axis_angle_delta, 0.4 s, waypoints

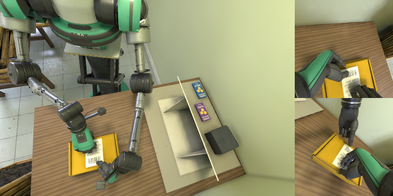R 497 66 923, -9 -2 -100, 95 31 -9, 11, tips 15 34 124, 21 59 125, 4 60 125, -12 60 122, -27 62 110. L 600 115 933, -31 -73 -61, -75 -22 63, 5, tips 15 -32 125, 15 -61 125, 7 -43 74, -9 -40 66, -21 -39 60. Base. Camera 565 241 1606, -41 10 -91, -3 99 12

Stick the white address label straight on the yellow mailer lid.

right position: -0.1 -0.1 -0.7; rotation: -0.60 0.80 0.00 0.9; gripper: 1.3; thumb: 0.0 0.0 0.0; index: 0.0 0.5 0.1; middle: 0.1 0.1 0.0; ring: 0.0 0.1 0.0; little: 0.0 0.0 0.0
left position: 0.5 0.5 0.7; gripper: 0.6; thumb: 0.0 0.0 0.0; index: 0.0 -0.1 0.0; middle: 0.0 0.0 0.0; ring: 0.0 0.0 0.0; little: 0.0 0.0 0.0
base: 0.0 0.0 0.0
